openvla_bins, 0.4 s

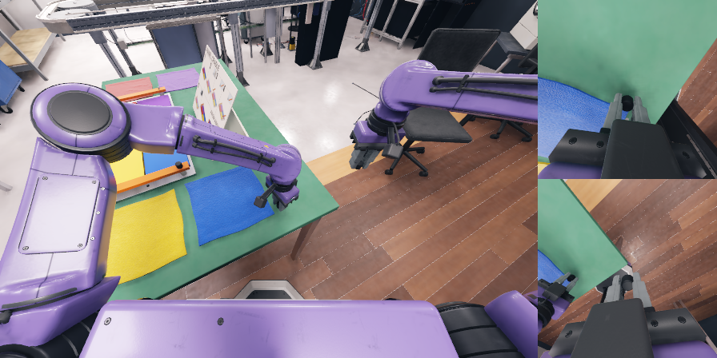R 250 -46 498, 0 58 81, 100 -1 0, 21. L 37 82 594, 0 58 82, 60 65 -46, 21. Base. Head 0 54. Camera 560, 0 -58 -81

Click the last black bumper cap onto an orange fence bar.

128 128 128 128 128 128 29 115 104 97 127 108 99 0 128 128 128 128 128
